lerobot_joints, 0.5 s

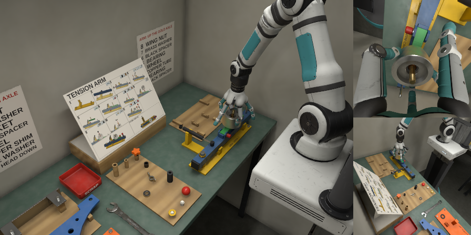R joints 28 29 123 0 27 8, 442 -207 133, 1 -1 -100, 80 -60 1, 81, tips 0 -48 146, 95 -31 143, 29 40 146, -29 40 146, -89 -29 145. Torso joints 834. Base. Camera -17 802 953, 49 -62 -61, -78 -63 2
{"j1.pos": 28.5, "j2.pos": 29.4, "j3.pos": 122.6, "j4.pos": -0.2, "j5.pos": 27.4, "j6.pos": 8.3, "grip.pos": 51, "thumb_x.pos": 0.0, "thumb_y.pos": -47.5, "thumb_z.pos": 146.1, "index_x.pos": 95.0, "index_y.pos": -30.6, "index_z.pos": 143.2, "middle_x.pos": 28.5, "middle_y.pos": 39.7, "middle_z.pos": 146.4, "ring_x.pos": -28.5, "ring_y.pos": 39.6, "ring_z.pos": 146.4, "little_x.pos": -88.7, "little_y.pos": -28.8, "little_z.pos": 144.9, "t1.pos": 834.4, "forward.pos": 0.0, "left.pos": 0.0, "turn_left.pos": 0.0}

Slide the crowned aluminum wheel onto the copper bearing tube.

{"j1.pos": 28.4, "j2.pos": 29.4, "j3.pos": 122.6, "j4.pos": -0.3, "j5.pos": 27.5, "j6.pos": 9.0, "grip.pos": 53, "thumb_x.pos": 0.0, "thumb_y.pos": -48.7, "thumb_z.pos": 146.1, "index_x.pos": 94.5, "index_y.pos": -30.7, "index_z.pos": 143.0, "middle_x.pos": 30.0, "middle_y.pos": 40.6, "middle_z.pos": 146.9, "ring_x.pos": -29.3, "ring_y.pos": 41.6, "ring_z.pos": 146.8, "little_x.pos": -88.8, "little_y.pos": -28.7, "little_z.pos": 144.8, "t1.pos": 834.6, "forward.pos": 0.2, "left.pos": 0.0, "turn_left.pos": 0.0}
